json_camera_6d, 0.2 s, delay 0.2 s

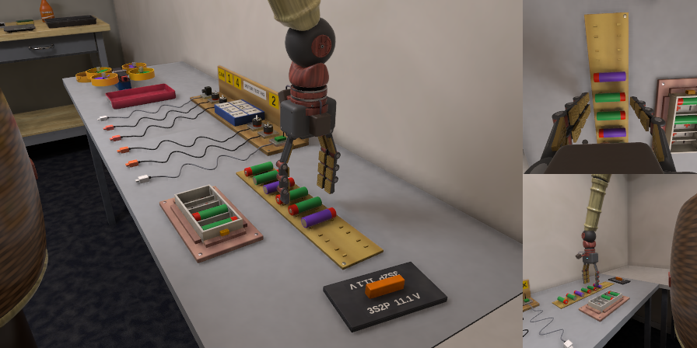R 87 28 811, 3 88 47, -87 25 -42, 83. Camera 463, -3 -88 -47
{"arm": {"position": [0.087, 0.028, 0.811], "rotation": [0.485, 0.396, -0.779, -0.874, 0.245, -0.419], "gripper": 0.083}}

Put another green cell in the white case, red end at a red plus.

{"arm": {"position": [0.087, 0.043, 0.818], "rotation": [0.485, 0.397, -0.779, -0.874, 0.245, -0.419], "gripper": 0.083}}
